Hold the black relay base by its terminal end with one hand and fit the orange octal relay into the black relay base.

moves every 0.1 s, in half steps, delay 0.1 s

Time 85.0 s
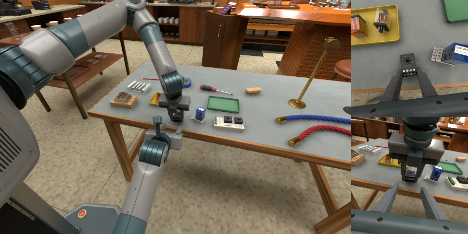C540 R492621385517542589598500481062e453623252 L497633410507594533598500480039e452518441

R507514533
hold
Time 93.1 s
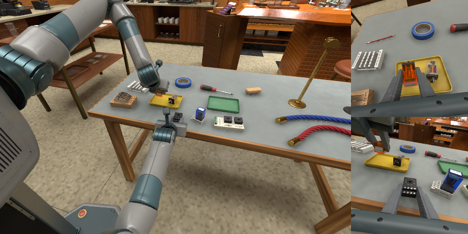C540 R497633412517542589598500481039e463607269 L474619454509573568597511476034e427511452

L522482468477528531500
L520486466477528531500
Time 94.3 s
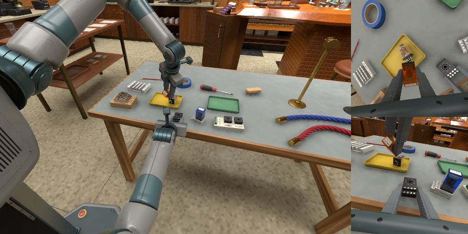C540 R497633412517542589598500481039e463607269 L486614437486593533556535425034e434497443

L518494466477530531500
L516496465478528529500
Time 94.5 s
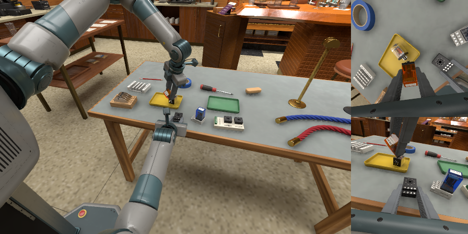C540 R497633412518542589598500481039e463607269 L487613434480594528545534417034e437498442

L515496466478528529500
L516498468477528531500
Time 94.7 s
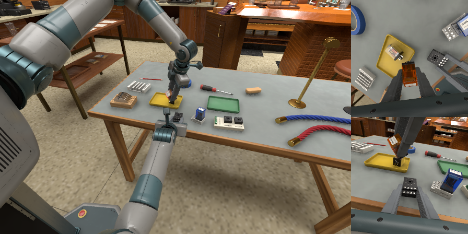C540 R497633412517542589598500481039e463607269 L489613431473593523535532412034e441499440

L516498468475528529500
L516498468475528529500
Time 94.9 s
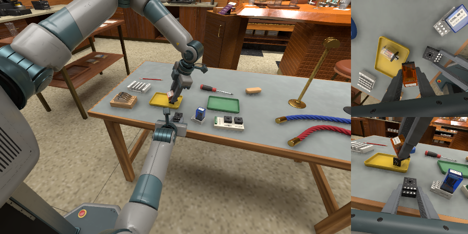C540 R497633412517542589598500481039e463607269 L491613428466592519524528407034e446501438

L516498468478528529500
L516498468478528529500
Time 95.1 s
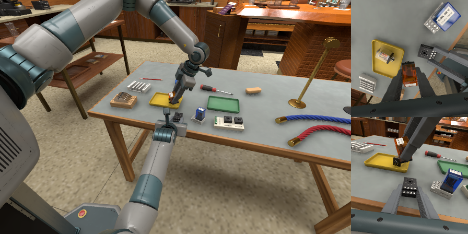C540 R497633412517542589598500481039e463607269 L492613426459590516513523404034e451503436

L515500469478528529500
L515502472478526529500
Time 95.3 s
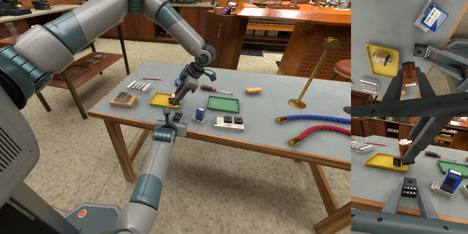C540 R497633412517542589598500481039e463607269 L494614423452587514503517402034e457506433

L515504475480524528500
L513510476481522524500
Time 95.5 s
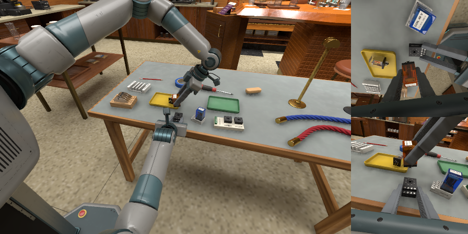C540 R497633412517542589598500481039e463607269 L495614421447584513495512401034e462509429

L510516479486520520500
L506526486490514513500
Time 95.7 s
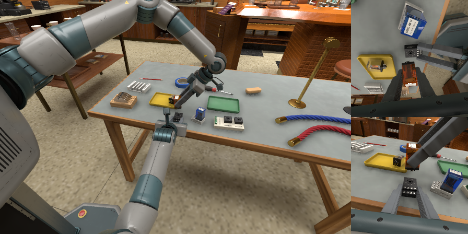C540 R497633412517542589598500481039e463607269 L497615419440579511486504401034e467512426

L502534493
L500528497
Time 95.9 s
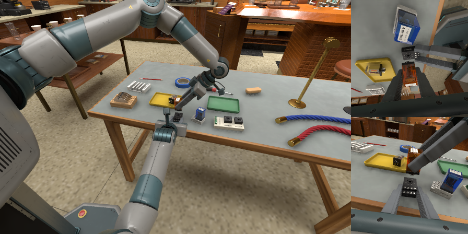C540 R497633412517542589598500481039e463607269 L497618418437577512482500402034e470515423

hold
R496498499
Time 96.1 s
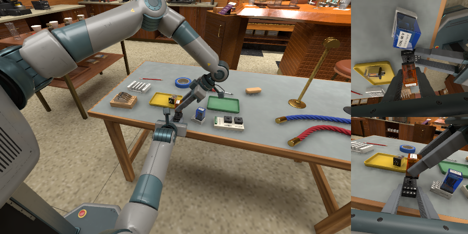C540 R497633412517542589598500481039e463607269 L498621418437577512482500402034e472518422

hold
hold
hold
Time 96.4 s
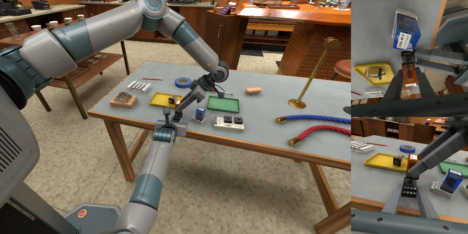C540 R497633412518542589598500481039e463607269 L498621418438577512482500402034e472518422

hold
Re507504502 L496494499e501508496
Re510512502 Le499512499
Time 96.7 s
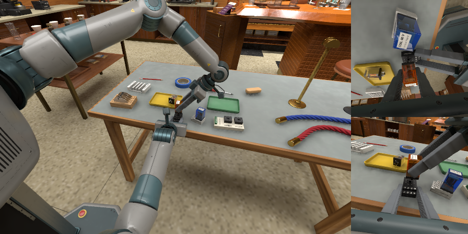C540 R497633412518542589598500481039e463607269 L498621418438577512482500402034e472518422

R499496499e513520502 Le496518499
Re513522502 L499494499e494522500
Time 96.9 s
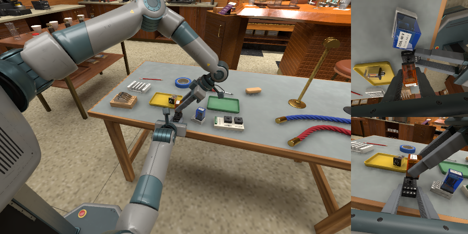C540 R497633412518542589598500481039e463608269 L497621418438577512482500402034e471518422

Re513524502 Le494526500
Re513526502 Le494528500
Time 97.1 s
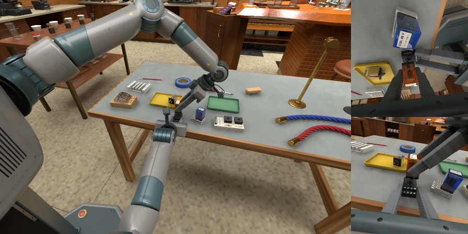C540 R497633412517542589598500481039e464610269 L497621418438577512482500402034e470519423

Re514526503 Le493528498
R496498499e511524503 L497498497e494526497
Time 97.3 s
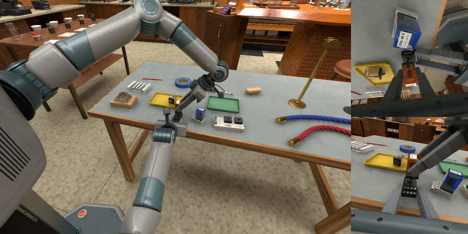C540 R497633412517542589598500481039e465613269 L498621418438577512482500402034e469521423

Re511520503 Le497524497
Re508514503 Le500520497
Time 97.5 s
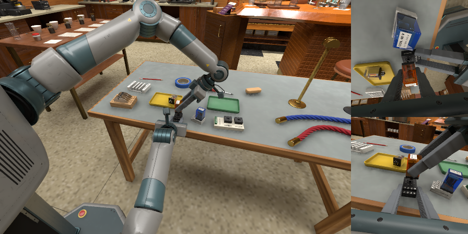C540 R497633412518542589598500481039e466615269 L497621418438577512482500402034e468523423

L499498499
R499498499
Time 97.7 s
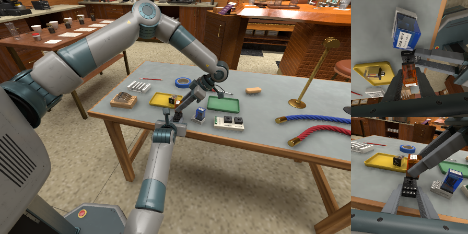C540 R497633412518542589598500481039e467617269 L497621418438577512482500402034e467524423

hold
hold
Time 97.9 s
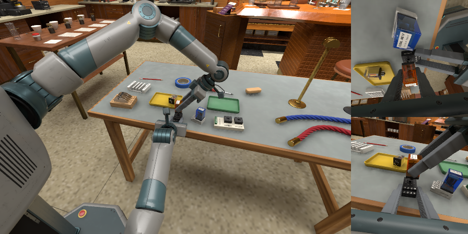C540 R497633412517542589598500481039e467617269 L498621418438577512482500402034e467525423

L494502497501500501500
L493506496500498503500
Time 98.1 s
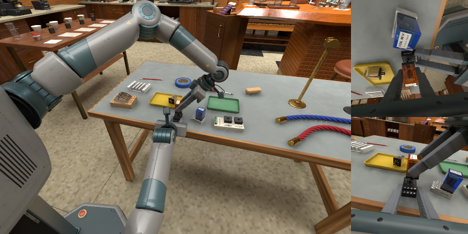C540 R497633412517542589598500481039e468617269 L498621418438577512482500402034e467525423

L493508496
L496506499
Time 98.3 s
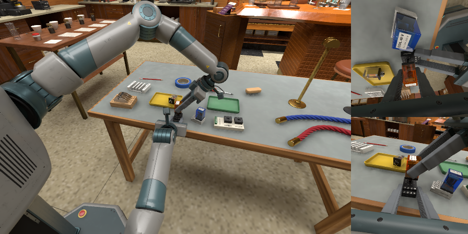C540 R497633412517542589598500481039e468617269 L497622417437577511482500402034e467525423

hold
hold
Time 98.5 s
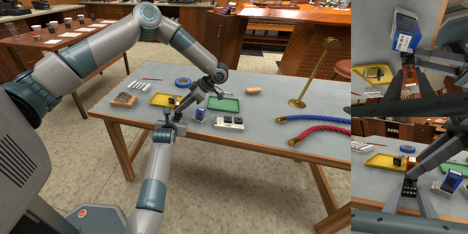C540 R497633412517542589598500481039e468617269 L497622417436576511483500402034e468526423

hold
L499500499501502501500
L499502499
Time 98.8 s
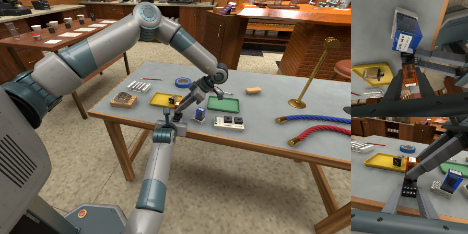C540 R497633412517542589598500481039e468617269 L497622417436576511483500402034e468526423

L499504499
L499504499
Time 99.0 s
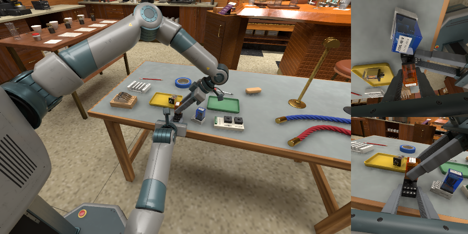C540 R497633412517542589598500481039e468617269 L497623417436576512482500402034e468526423

L497506500501500499500
L497506500
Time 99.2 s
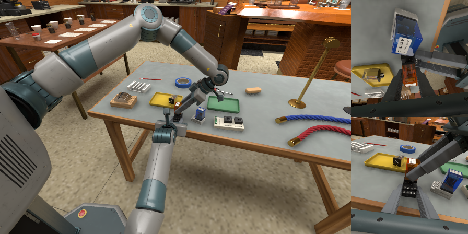C540 R497633412517542589598500481039e468617269 L497624417436576512482500402034e468527423

L497508497
L499510499
